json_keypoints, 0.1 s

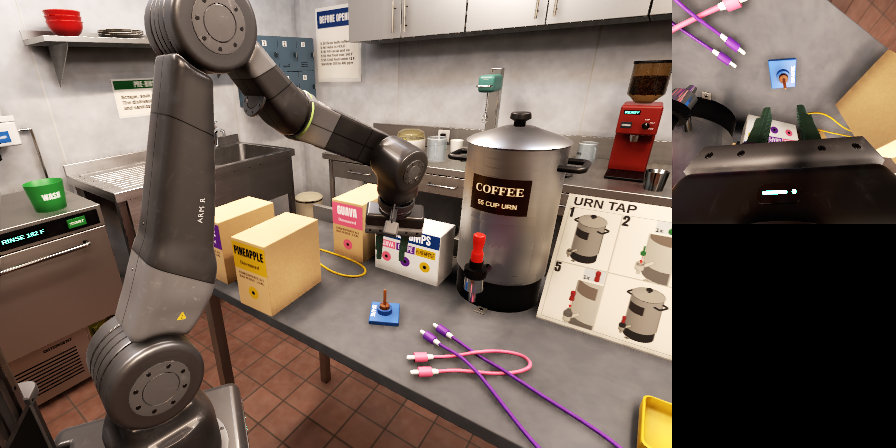R 520 188 1027, 9 31 -95, -89 46 6, 36. Camera 182 -461 1396, 29 88 -38, 94 -33 -4
{"arm": {"points": [509.7, 151.8, 1140.3, 545.2, 175.6, 1024.7, 495.6, 201.3, 1028.3]}}

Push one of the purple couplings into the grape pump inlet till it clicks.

{"arm": {"points": [532.7, 99.8, 1109.4, 565.6, 131.9, 995.4, 514.3, 147.1, 997.4]}}
